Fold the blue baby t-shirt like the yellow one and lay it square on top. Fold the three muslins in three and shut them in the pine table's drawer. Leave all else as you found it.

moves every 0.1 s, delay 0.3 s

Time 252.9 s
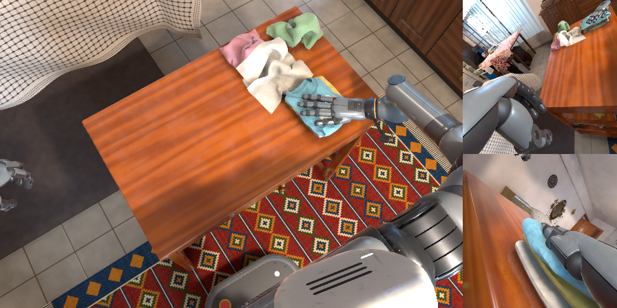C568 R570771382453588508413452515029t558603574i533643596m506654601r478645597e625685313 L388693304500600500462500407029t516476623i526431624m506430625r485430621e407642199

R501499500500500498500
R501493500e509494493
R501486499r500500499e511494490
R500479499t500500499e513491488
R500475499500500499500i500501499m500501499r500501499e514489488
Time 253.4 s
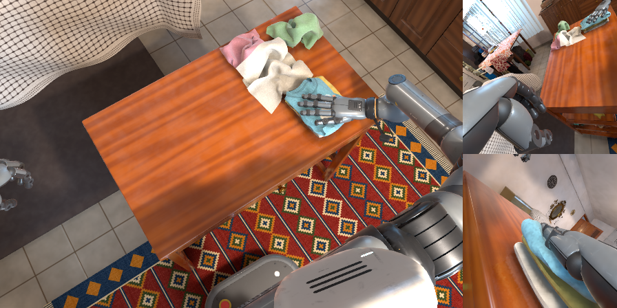C568 R570770382453588508413452515028t558603574i533642597m506652602r478644598e626684313 L388693304500600500462500407029t516476623i526431624m506430625r485430621e407642199

R500476499e512491488
R500479500e509493490
R500485500e507495493
R500491500t499501500e505497495
R500496500e502499498
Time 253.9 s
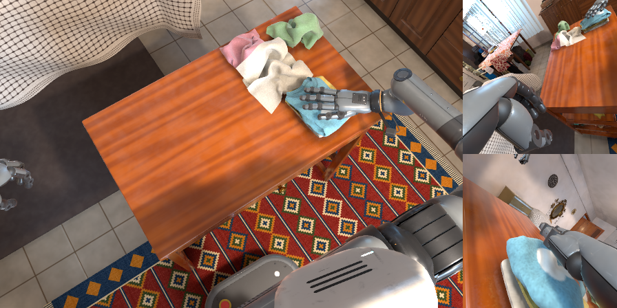C568 R570758382455589508413454515028t558603574i533642597m506653602r478645597e632680306 L388693304500600500462500407029t516476623i526431624m506430625r485430621e407642199

Rt500500501
hold
hold
R500501495500501501500
R500500489501502502500e507501485
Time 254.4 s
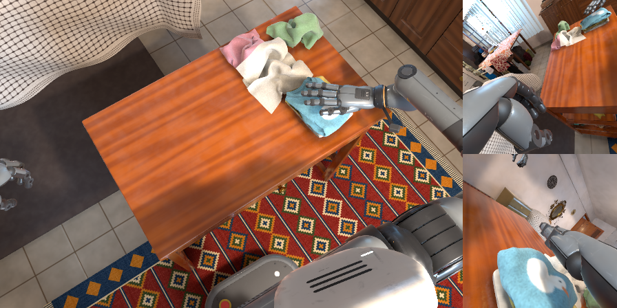C568 R571753382455589508413454515028t558603574i533642597m506653601r478645597e634679304 L388693304500600500462500407029t516476623i526431624m506430625r485430621e407642199

R501500482502503503500e510504475
R501500475503504504500e512503469
R501500468503505505500e511506460
R501500463504507506500e510507451
R501500461504507507500
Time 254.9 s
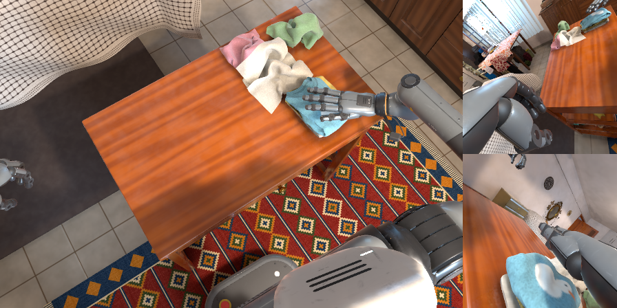C568 R571753376452587511415451517029t558603574i533642597m506653601r478645597e636681298 L388694304500600500462500407029t516476623i526431624m506430625r485430621e407643199

R500500461504507508500e501509447
R498501463505507508500e494513444
R497502464505507507500e490511448
R496502467504507507500
R494502469504507507500e482509454
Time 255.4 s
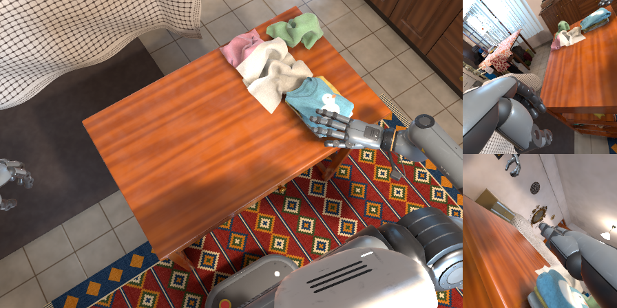C568 R571751356444579525424439524029t558603574i533642597m506653601r478645597e640685272 L388693304500600500462500407029t516476623i526431624m506430625r485430621e407643199

R493503472504507507500e476513455
R491503474504507508500
R490505476505508508500
R489508478505509509500
R488513480505509509500e472509477
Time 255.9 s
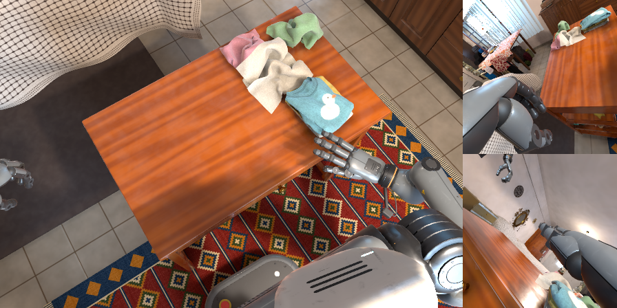C568 R567751339439569540437428528029t558603574i533642597m506653601r478645597e630691245 L388694304500600500462500407029t516476623i526431624m506430625r485430621e407642199

R488518480506509509500e471510482
R488524481506509509500e466514485
R487528482506509509500e463517490
R486532482505509509500e463518497
R485535483505509509500e464519504
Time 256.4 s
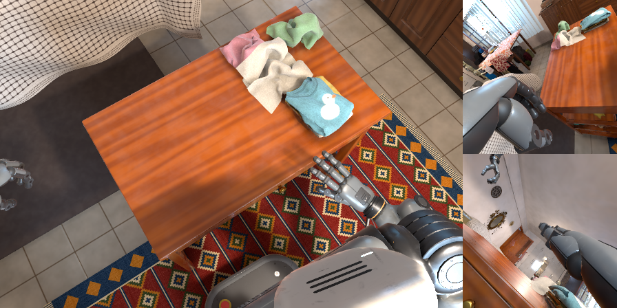C568 R561757328438553557455416529029t558603574i533642597m506653601r478645597e614697230 L388693304500600500462500407029t516476623i526431624m506430625r485430621e407642199

R485537485505509509500e471520513
R485537486505509509500e481520521
R487534489504507507500e489518525
R490529492503506505500e492516525
R493521494502504504500e494511520
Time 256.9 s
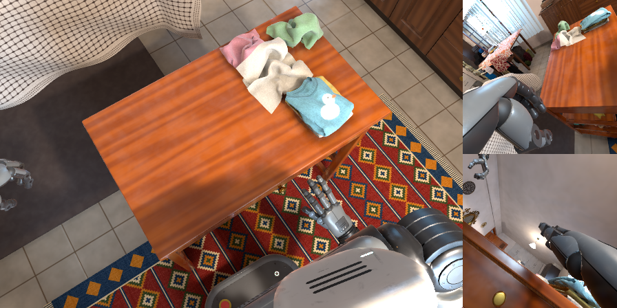C568 R553774320442535573476406525029t558603574i533642597m506653601r478644597e594708231 L388693304500600500462500407029t516476623i526431624m506430625r485430621e407642199

R495515496501503502500e496507514
Re499503506
R499504500
hold
hold
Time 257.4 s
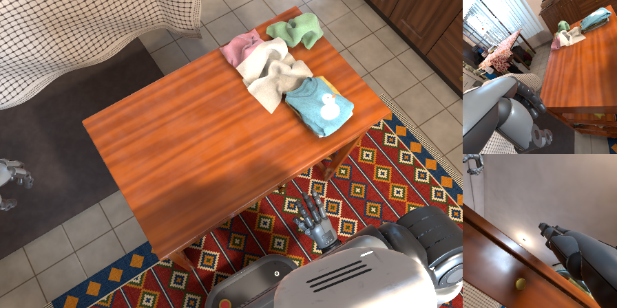C568 R549785316446526580486403521029t559603574i533642597m506653601r478644597e589716244 L388693304500600500462500407029t516476623i526431624m506430625r485430621e407642199

hold
Rt509493503i499496505m500498502r500499501
Rt522468520i499489512m500488511r501494506
Rt514439538i497475521m500473519r502484514
Rt481416544i497473519m500462518r502477517
Rt441415530i498481512m500471512r503473516
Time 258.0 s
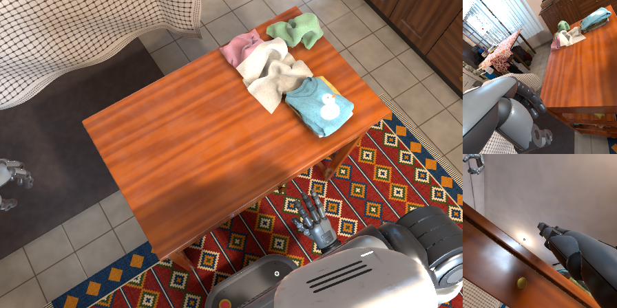C568 R548785316446526580485404522030t563599576i533640600m506652603r478644598e589717245 L388693304500600500462500407029t516476623i526431624m506430625r485430621e407642199

R500501500500500501500t449443512i499486507m500484505
Rt466470498m500492501r501487505
Rt487489497
Rm500497500r500496501
hold
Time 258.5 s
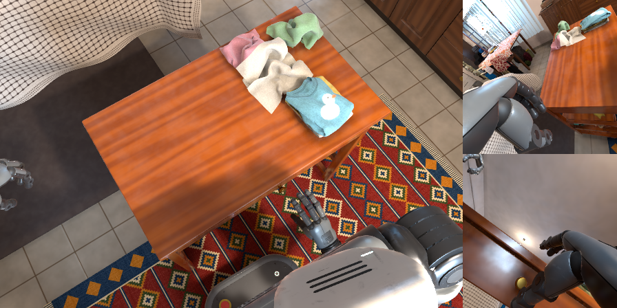C568 R548785316446526580486403522096t526494624i529609622m506611625r482612619e589717245 L388693304500600500462500407029t516476623i526431624m506430625r485430621e407642199

R500502501t499501500i500498501m500498500r500498500
Rr500498500
R499502501t499502501m500498500r500497500
R498503502t499502501i500498501m500497500r500497500
R498503503t500505501i500498500r500497500
